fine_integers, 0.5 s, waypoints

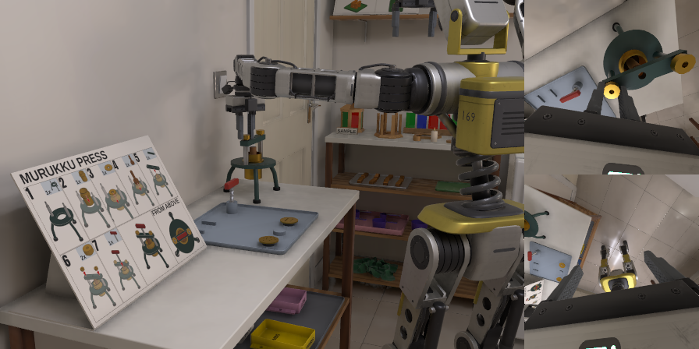R 401 -44 504, 0 0 -100, 0 -100 0, 110. L 497 454 203, 0 0 -100, 25 -97 0, 25. Base. Camera -1138 888 486, 93 -28 -23, -29 -96 0
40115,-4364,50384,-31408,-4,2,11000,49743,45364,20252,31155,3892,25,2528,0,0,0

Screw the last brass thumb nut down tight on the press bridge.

40115,-4340,50372,-31407,-6,5,11000,49837,45400,20321,27543,15092,57,4028,-3,-8,-3
